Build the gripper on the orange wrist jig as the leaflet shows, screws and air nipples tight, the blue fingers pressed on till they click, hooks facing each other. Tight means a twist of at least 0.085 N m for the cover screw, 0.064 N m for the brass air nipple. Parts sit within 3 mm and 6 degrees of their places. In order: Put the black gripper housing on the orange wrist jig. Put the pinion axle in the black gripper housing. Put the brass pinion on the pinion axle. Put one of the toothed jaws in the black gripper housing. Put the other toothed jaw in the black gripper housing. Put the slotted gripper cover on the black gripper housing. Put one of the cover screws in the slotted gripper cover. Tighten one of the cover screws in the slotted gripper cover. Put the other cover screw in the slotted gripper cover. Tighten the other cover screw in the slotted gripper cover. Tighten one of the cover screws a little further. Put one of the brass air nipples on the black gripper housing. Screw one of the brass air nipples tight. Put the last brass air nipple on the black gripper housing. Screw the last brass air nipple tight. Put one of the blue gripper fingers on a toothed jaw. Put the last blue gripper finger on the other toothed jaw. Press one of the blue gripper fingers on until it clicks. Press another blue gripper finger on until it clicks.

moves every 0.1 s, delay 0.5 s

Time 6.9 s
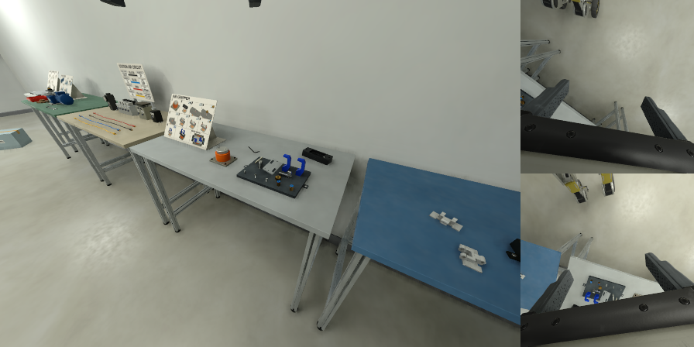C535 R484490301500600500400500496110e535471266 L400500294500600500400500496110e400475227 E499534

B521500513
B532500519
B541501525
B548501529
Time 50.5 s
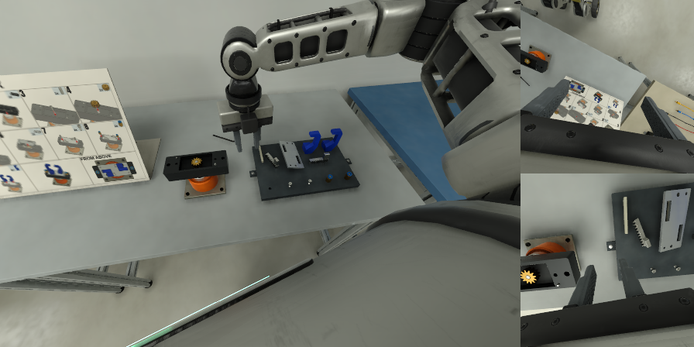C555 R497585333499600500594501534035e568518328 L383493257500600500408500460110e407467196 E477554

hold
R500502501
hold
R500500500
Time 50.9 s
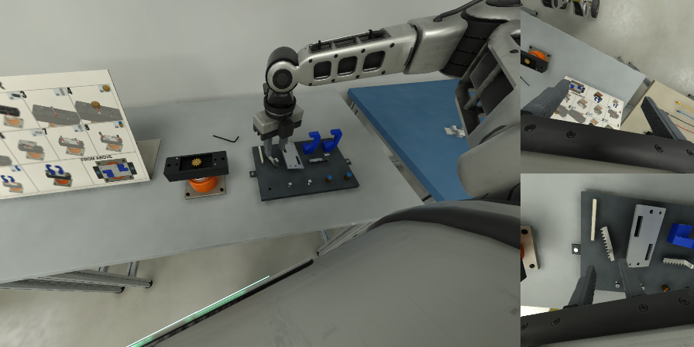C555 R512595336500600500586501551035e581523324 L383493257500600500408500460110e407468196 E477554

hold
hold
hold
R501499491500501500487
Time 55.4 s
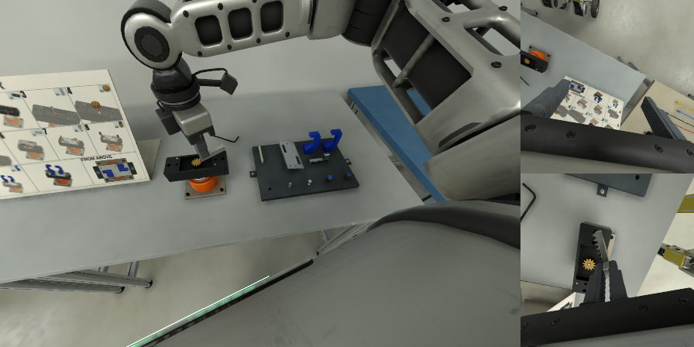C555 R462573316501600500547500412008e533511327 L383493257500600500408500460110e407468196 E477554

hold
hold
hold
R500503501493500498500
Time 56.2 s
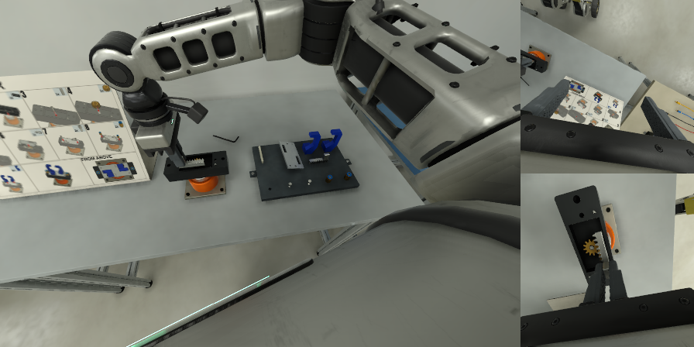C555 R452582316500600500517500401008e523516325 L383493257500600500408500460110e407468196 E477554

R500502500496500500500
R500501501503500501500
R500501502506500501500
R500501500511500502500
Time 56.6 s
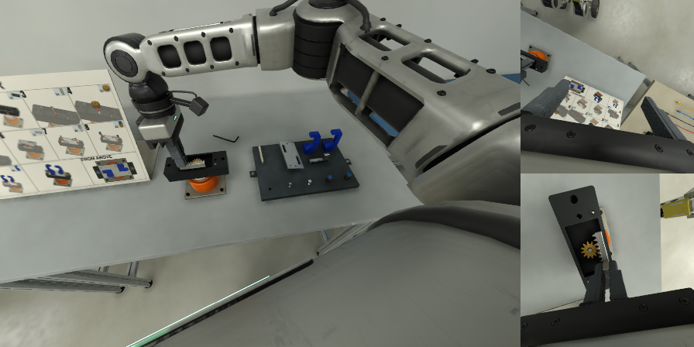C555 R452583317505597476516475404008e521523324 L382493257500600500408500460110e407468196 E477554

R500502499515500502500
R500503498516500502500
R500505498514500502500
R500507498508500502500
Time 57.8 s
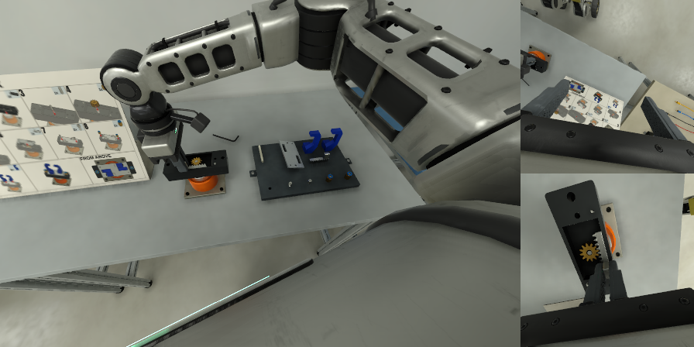C555 R452587316500600500517500401008e522518325 L383492257500600500408500460110e407467196 E477554

hold
R500492500
R501479500
R512472503e513483503
R529476508e529481507
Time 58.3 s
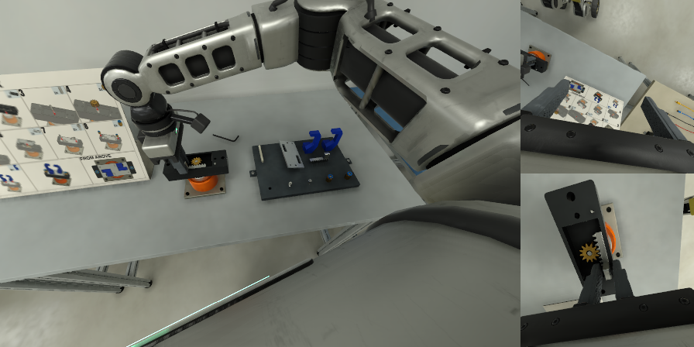C555 R452587316500600500517500401018e522518325 L383492257500600500408500460110e407467196 E477554

R543487511
R550499512
R551505513
R551508513
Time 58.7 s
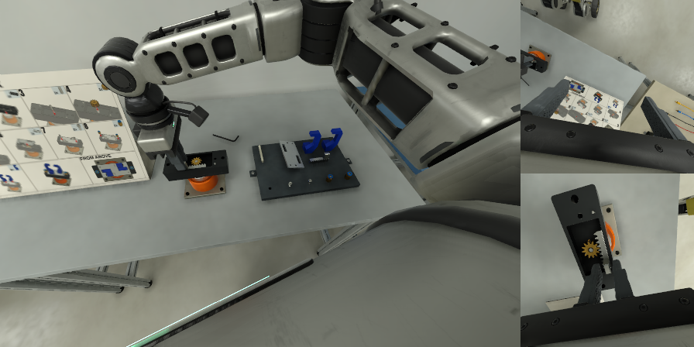C555 R455580317500600501517501401018e525515325 L382493257500600500408500460110e407468196 E477554

R551509513e550502500
R552509513e550502496
R551509513e549505493
R551509512e549505489
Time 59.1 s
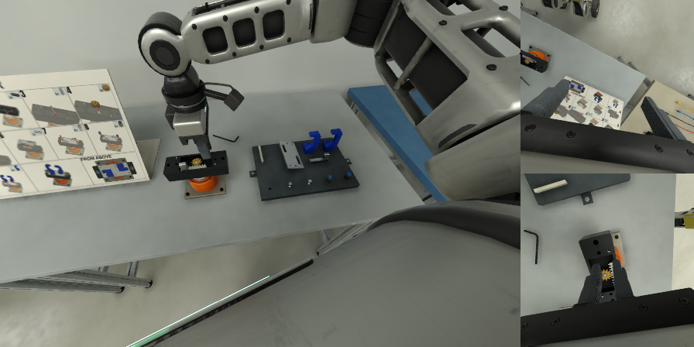C555 R473578322499600501517501401018e545512329 L382493257500600500408500460110e407468196 E477554

R551509512
R552509513
R552509513
R551508513
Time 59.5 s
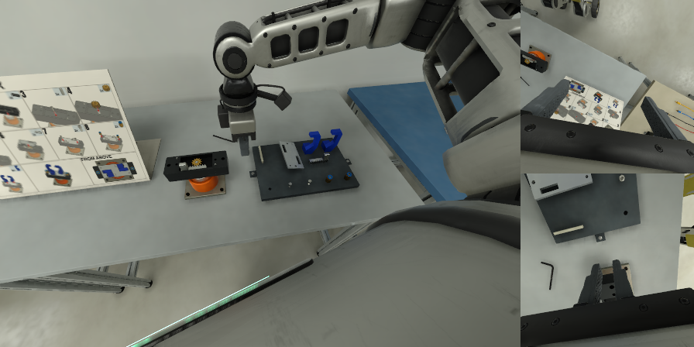C555 R498583328499600500517500401018e566515328 L383493257500600500408500460110e407468196 E477554

R551508513
R551509513
R551511513
R550513512
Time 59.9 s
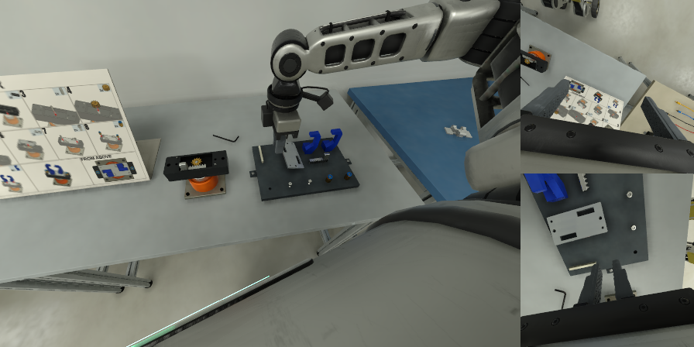C555 R517586334500600500517500401018e587518321 L383493257500600500408500460110e407468196 E477554

R542516510
R529519507
R516516505
R506508502
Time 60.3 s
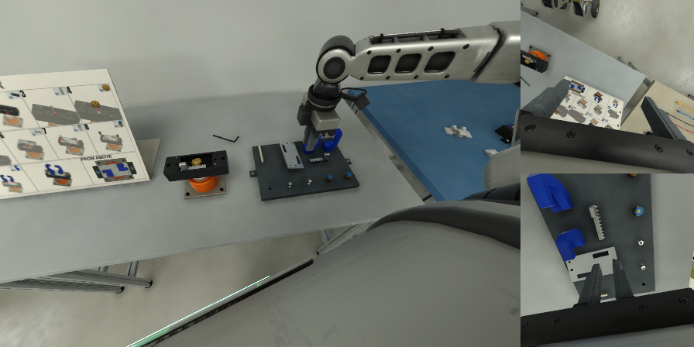C555 R539590339500600500517500401018e603523309 L383493257500600500408500460110e407468196 E477554

hold
hold
hold
hold
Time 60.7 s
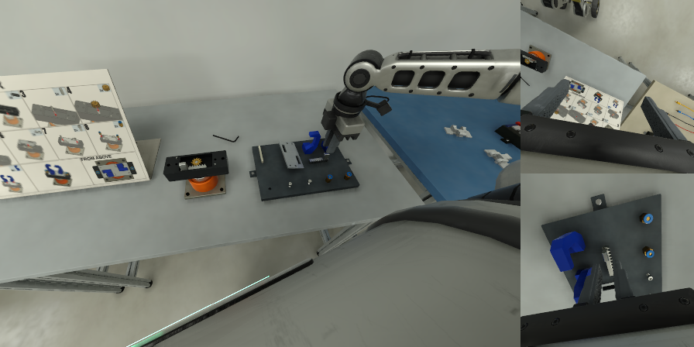C555 R552597343500600500517500401018e610526302 L383493257500600500408500460110e407468196 E477554

hold
R499500501
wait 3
R500509499500500500504
R500518499e497500503
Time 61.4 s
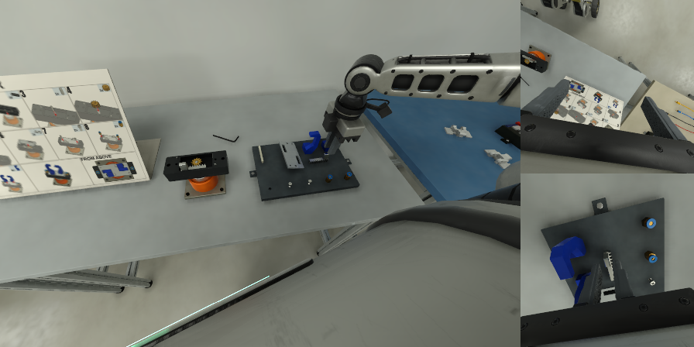C555 R552597343500600500517500401018e610526302 L383493257500600500408500460110e407468196 E477554

R500521500e496500505
R500518500e497501505
R501511500
hold
R500500500
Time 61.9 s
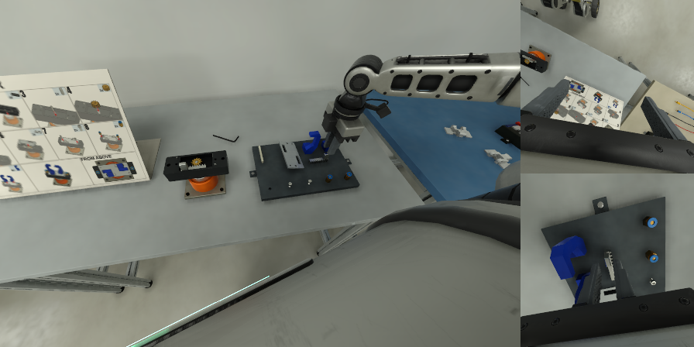C555 R552600343500600500517500401022e609526303 L383493257500600500408500460110e407467196 E477554

hold
R499500500500500500478
hold
R500500500
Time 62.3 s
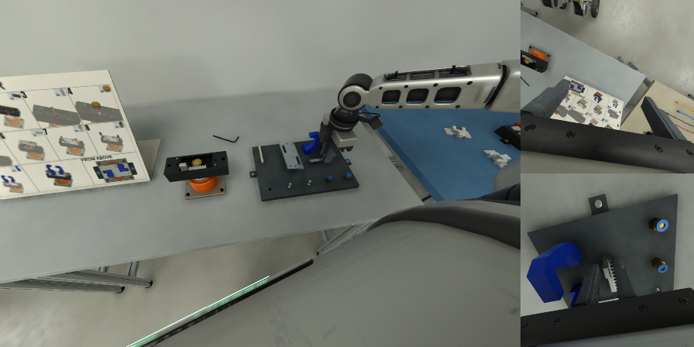C555 R552607343500600500517500401022e608527304 L382494257500600500408500460110e407468196 E477554

hold
R499498500
R496487499
R489475498
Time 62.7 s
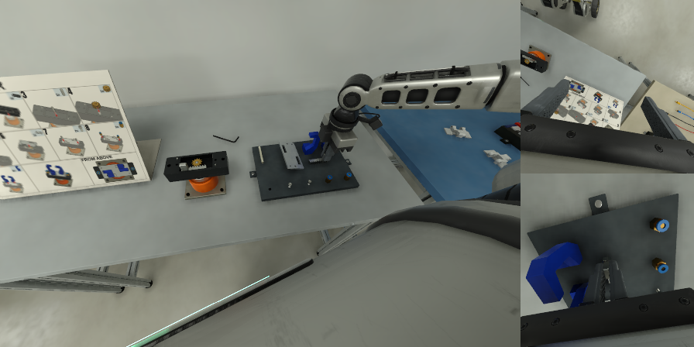C555 R552607343500600500517500401008e608527304 L383494257500600500408500460110e407468196 E477554

R475471496
R461472495
R453477494e474487526
R451482492e468486528
R451484492e465488527
R450485492e461490526
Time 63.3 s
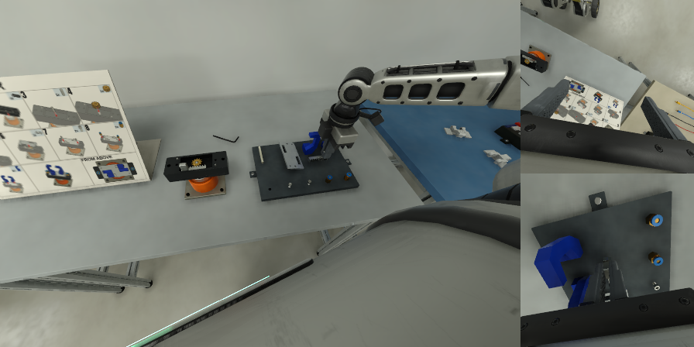C555 R549600342500600501517501401008e607526306 L383494257500600500408500460110e407468196 E477554

R450486492e460489523
R450485492e458489520
R450484493e455491518
R450484493e453491515
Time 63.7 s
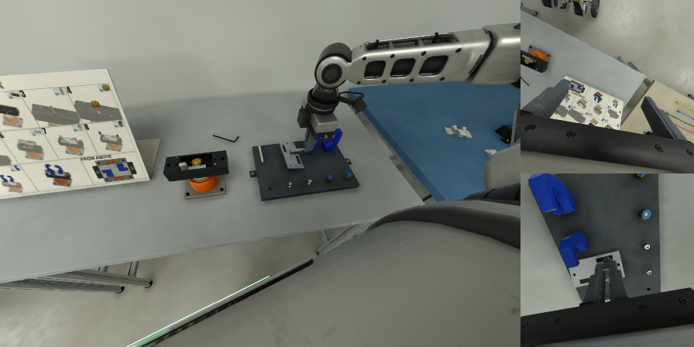C555 R527589339500600501517500401008e594520317 L383493257500600500408500460110e407468196 E477554

R450486492e453490511
R450486492e452492508
R450485492e453493505
R450487492e452495502
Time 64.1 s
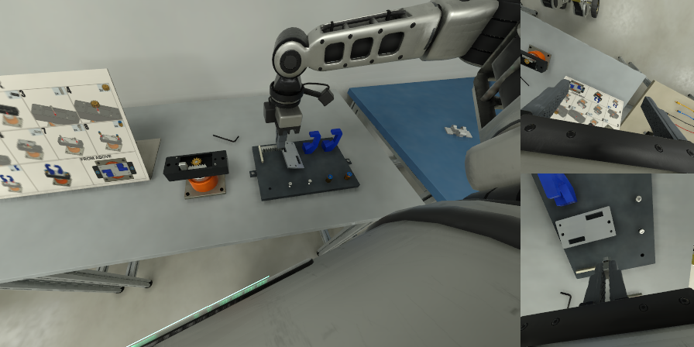C555 R505583335501600500517500401008e575515326 L383493257500600500408500460110e407467196 E477554

R450493492e451499499
R453502493e453501496
R467513495
R483520498
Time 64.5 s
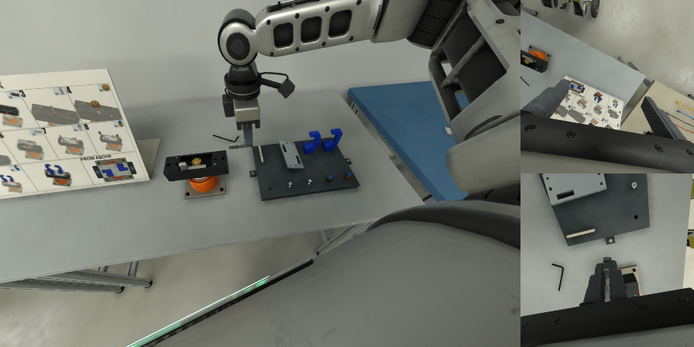C555 R487578332501600500517500401008e555512329 L383493257500600500408500460110e407467196 E477554

R494515499
hold
R500500500
hold
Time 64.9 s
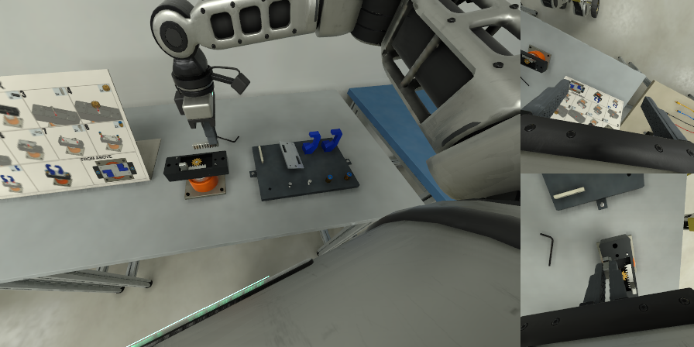C555 R465577328501600500517500401008e536512328 L382493257500600500408500460110e407467196 E477554

hold
hold
hold
R501500500
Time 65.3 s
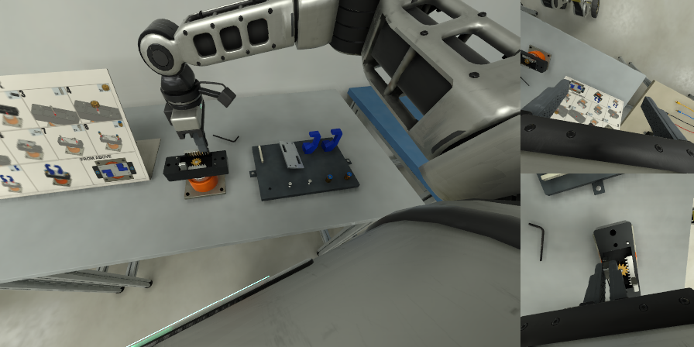C555 R463581328500600500517500401008e535514328 L383493257500600500408500460110e407467196 E477554

hold
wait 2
R500502499507500501500
R501504499515500502500
R501504498519500503500
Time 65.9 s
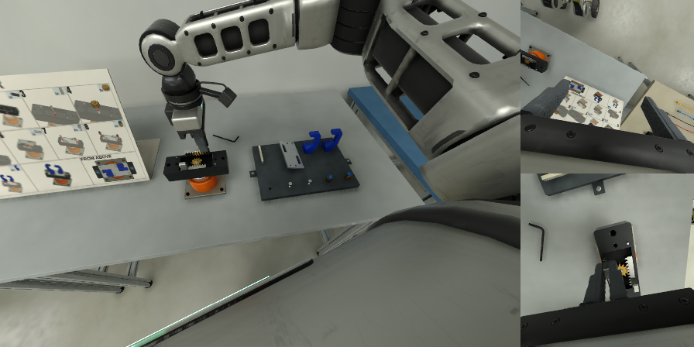C555 R464581328500600500517500401008e535514328 L383493257500600500408500460110e407467196 E477554

R500503499518500503500
R500503499512500502500
R500502499504500501500
R500502499498500500500
R500501499494500499500
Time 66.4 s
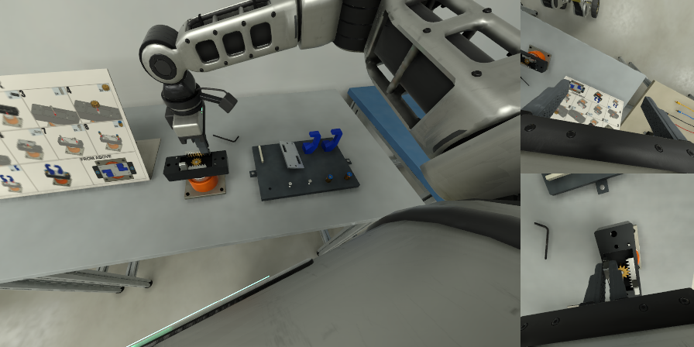C555 R464582328498599514517515402008e535511327 L383493257500600500408500460110e407467196 E477554

R500501500489500498500
R500502501485500498500
R500504502484500498500
R500505502486500498500e497509501
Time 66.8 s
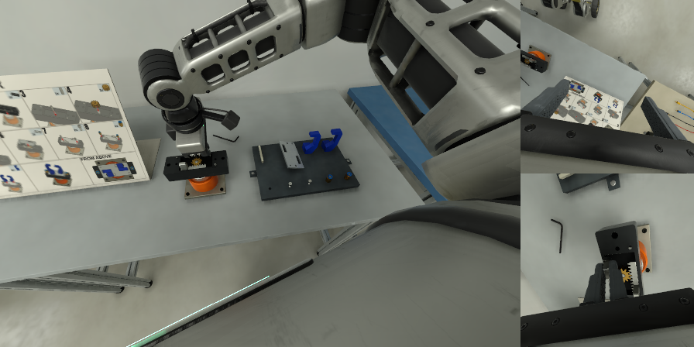C555 R464584327495596528516528405008e534510327 L383493257500600500408500460110e407467196 E477554

R499506502491500499500
R499506501
R499504500
hold
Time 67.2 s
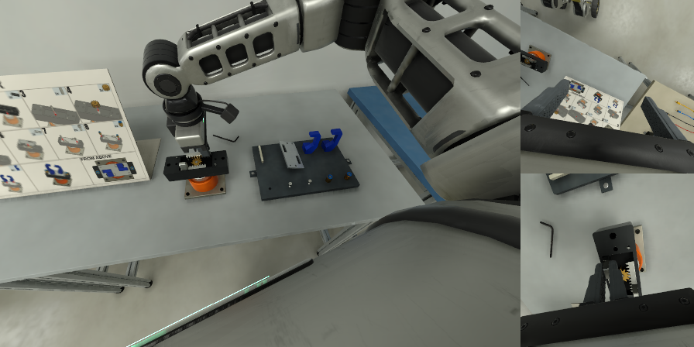C555 R464584327498599511517511402008e535515328 L383493257500600500408500460110e407467196 E477554

hold
R500501500
R500501500500500500510
hold
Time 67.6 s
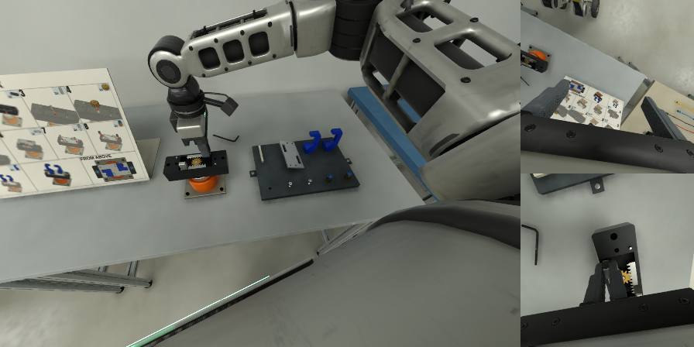C555 R464587328500600500517500401008e534517328 L383493257500600500408500460110e407467196 E477554

hold
hold
R500498500
R501486500
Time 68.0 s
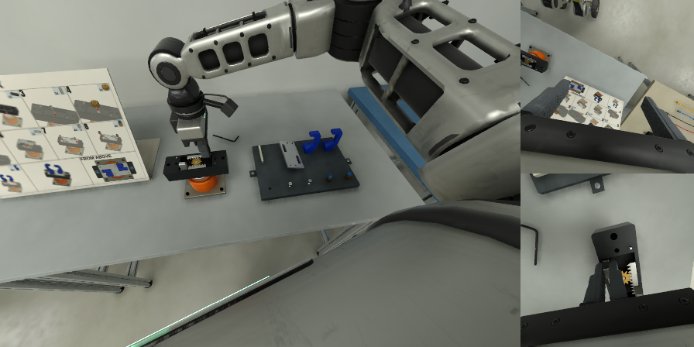C555 R464587328500600500517500401018e534517328 L383493257500600500408500460110e407467196 E477554

R504475500500502500500
R520477502500510500500
R537487505500519499500
R547500507500528500500e544492502
R549510507500534500500
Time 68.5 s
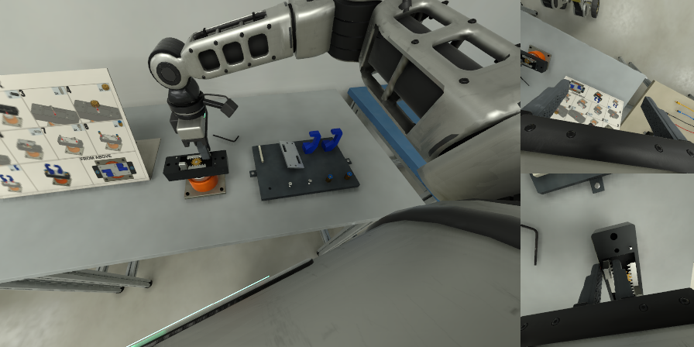C555 R464585328500600500517500401018e535516328 L383493257500600500408500460110e407467196 E477554

R550516506498537500500
R549517506496537501500
R549518507494537503500
R549517507493537505500e555512486
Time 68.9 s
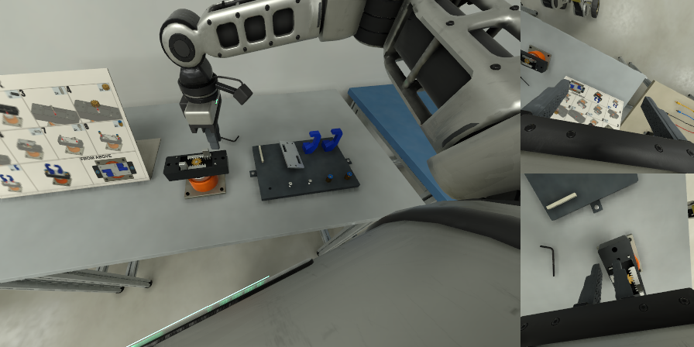C555 R477579330500600500491500400018e548511329 L383493257500600500408500460110e407467196 E477554

R549517506493536507500e559513479
R549517506494536508500e557513473
R548520506495535508500
R544522506497531508500
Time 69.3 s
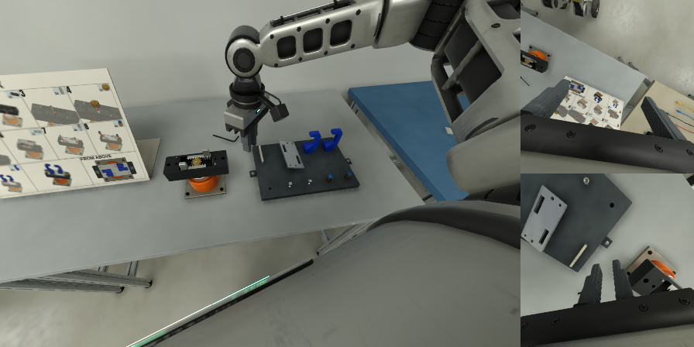C555 R500587333495600495435493424018e570515327 L383493257500600500408500460110e407467196 E477554

R533523504498521507500
R520521503499511504500
R509513502499504502500
hold
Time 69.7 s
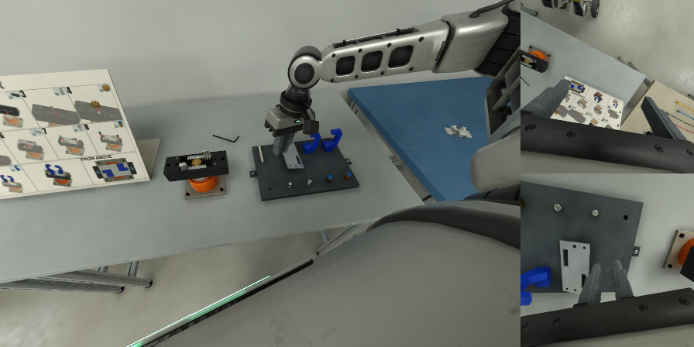C555 R519594336482598492410480462018e594521317 L382493257500600500408500460110e407468196 E477554

R500501500500500500500
hold
R500500500500500500540
R500500500500500500540
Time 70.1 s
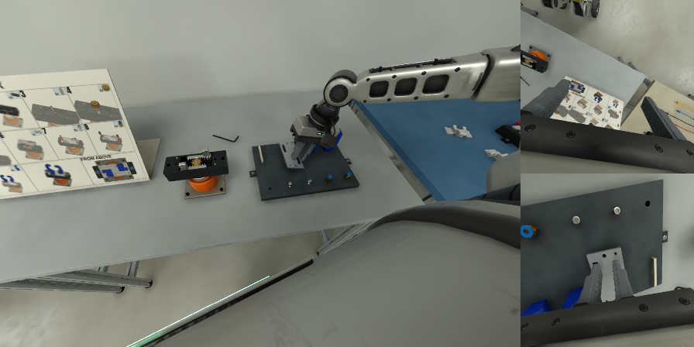C555 R529602337473596495405473482018e604526309 L383493257500600500408500460110e407468196 E477554

R500500500500500500538
hold
hold
hold
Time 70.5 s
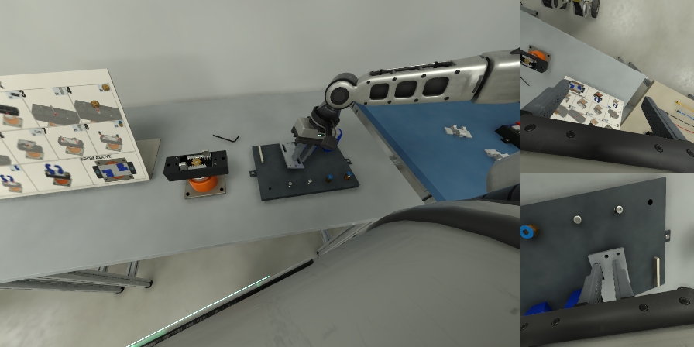C555 R529602337473596495405473482041e604526309 L383493257500600500408500460110e407468196 E477554

hold
R498506500
R496511499500500499500
R496512499
R497509500
R498506500
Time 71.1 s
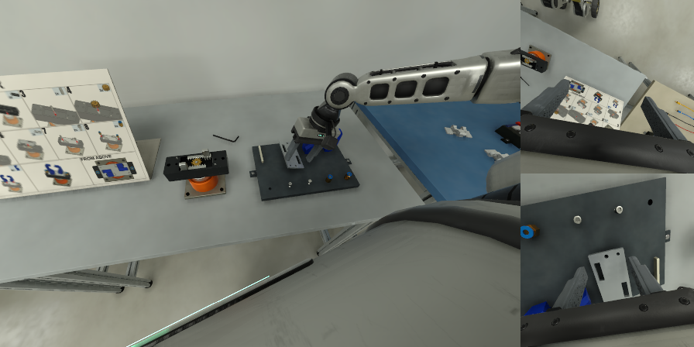C555 R529602337473596495405473482064e604526309 L383493257500600500408500460110e407468196 E477554

R499504500
hold
hold
hold
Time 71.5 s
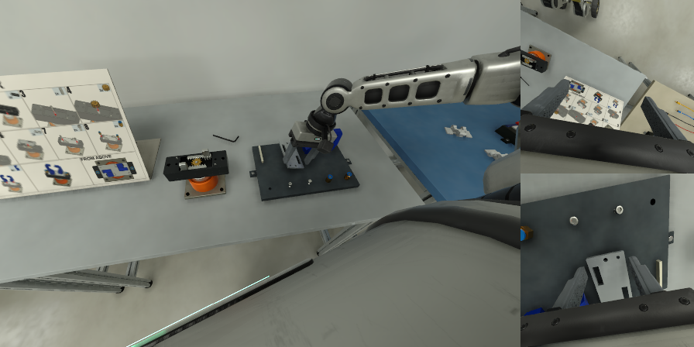C555 R527606337474596494405474482064e602527311 L383493257500600500408500460110e407468196 E477554

R500502499500500500460
R500502499500500500460
R500501500500500501460
R500501500500500501490
R500501500500500500490
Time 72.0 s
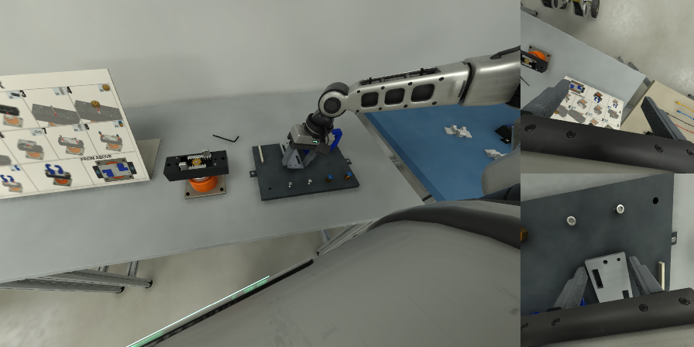C555 R527607337474596495405474482064e601527311 L383493257500600500408500460110e407468196 E477554

R500501500500500500490
hold
hold
hold
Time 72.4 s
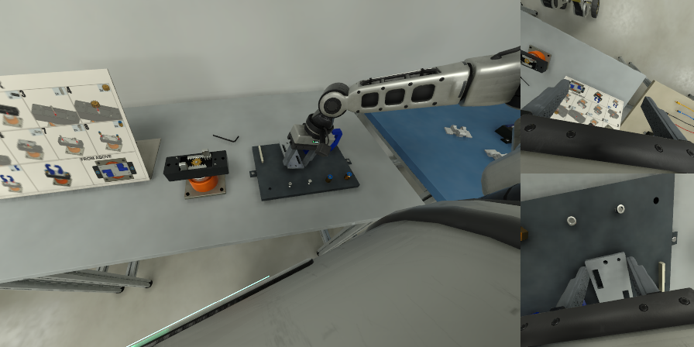C555 R527608337474596495405473482058e601527311 L383493257500600500408500460110e407468196 E477554

hold
R500492499
R498481499500499500500
R491470499501495498500
R483465497501488495500e484485513
R469466494503477491500e467480526
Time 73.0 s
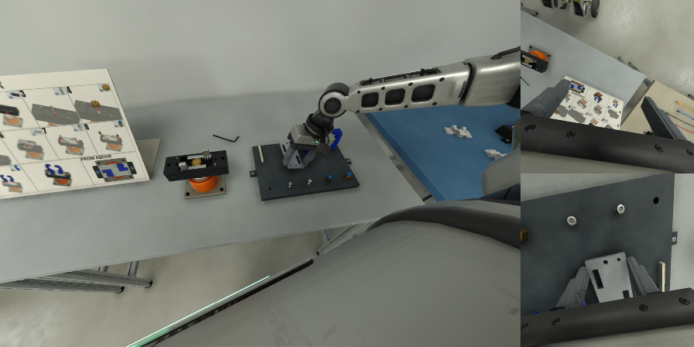C555 R527608337474596495405474482058e601527311 L383493257500600500408500460110e407468196 E477554

R458469492505468489500e451477533
R452472490506463489500
R450474489507462490500
R449476490507461493500
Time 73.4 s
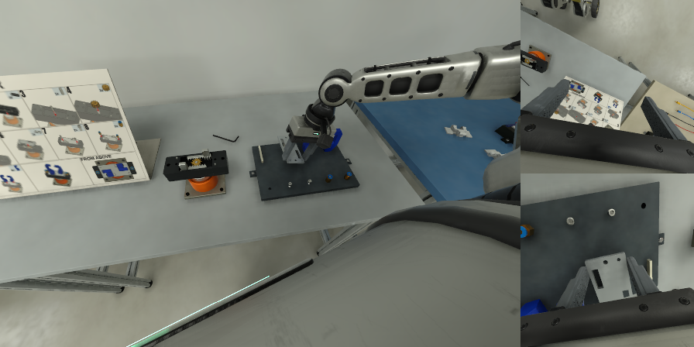C555 R523597336478597494406477474058e599523313 L383493257500600500408500460110e407467196 E477554

R450476490506461496500e444484512
R450476490504462499500e449485506
R449478490502462500500e452490503
R448487489500463501500e451497501
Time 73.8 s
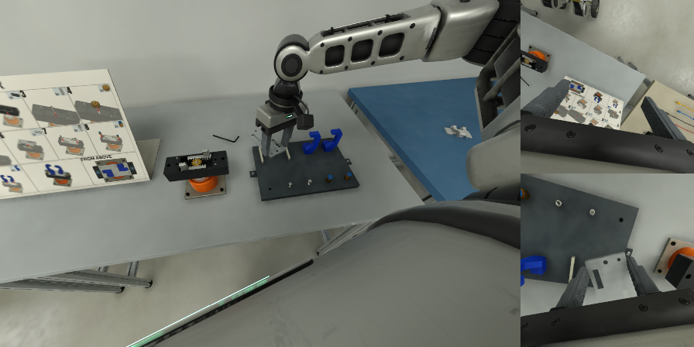C555 R504585332496600496429495430058e576514325 L383493257500600500408500460110e407468196 E477554

R451498490500466501500
R466513493500476501500
R483522497500487500500
R495518499500495500500
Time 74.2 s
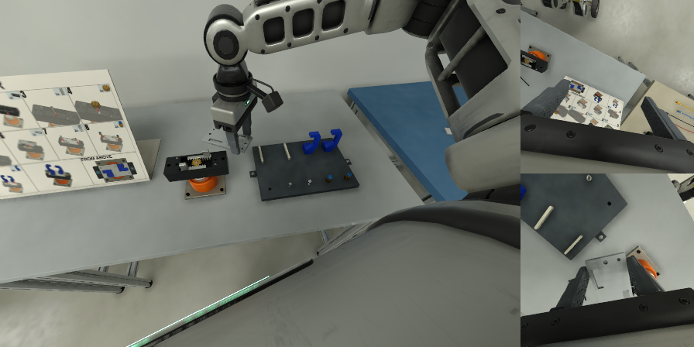C555 R483575327501600502479502402058e553509329 L383493257500600500408500460110e407468196 E477554

hold
R500500500500500501500
hold
R500501501
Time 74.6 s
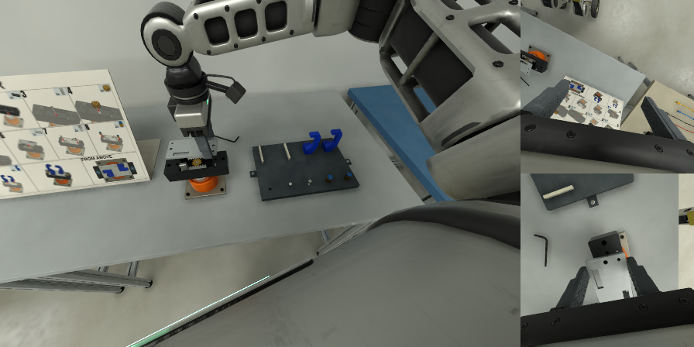C555 R467580324501600501516501401058e539512328 L383493257500600500408500460110e407468196 E477554

R500504500
R500508500501500500500
R500509500
R500509500
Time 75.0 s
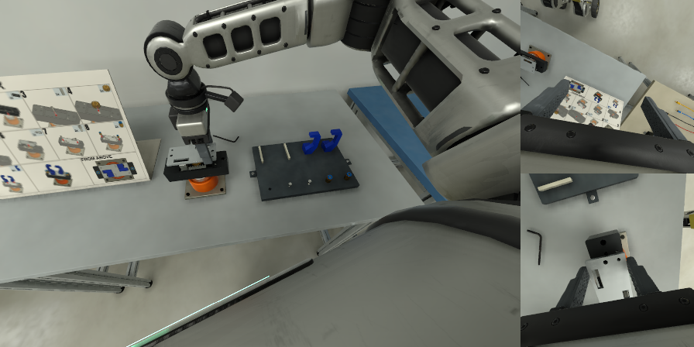C555 R467580324500600501517501401058e538513329 L383493257500600500408500460110e407468196 E477554

R500508500
R500508500
R500508500
R500508500
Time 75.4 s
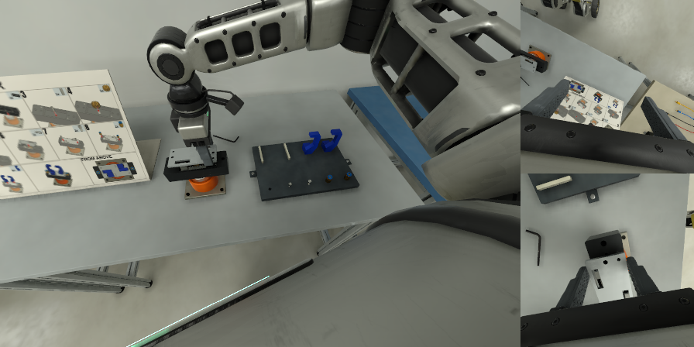C555 R467583324500600502517502401058e538514329 L383493257500600500408500460110e407468196 E477554

R500505500
hold
hold
R501502500499500500510
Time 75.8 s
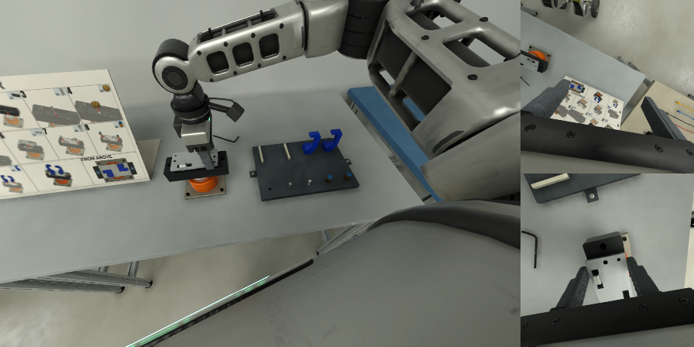C555 R467587324500600502517502401058e538516329 L383493257500600500408500460110e407468196 E477554

hold
hold
hold
R500497500
R504488499499499500500e504490499
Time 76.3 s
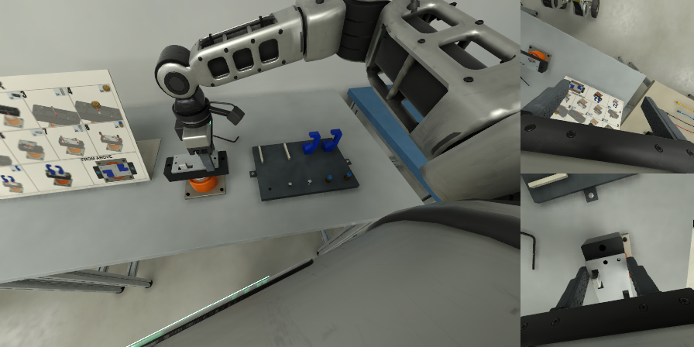C555 R467588324500600502517502401058e537517329 L383493257500600500408500460110e407468196 E477554

R512480498499497500500
R528485497499491500500
R542496495499484500500
R548507494499481499500
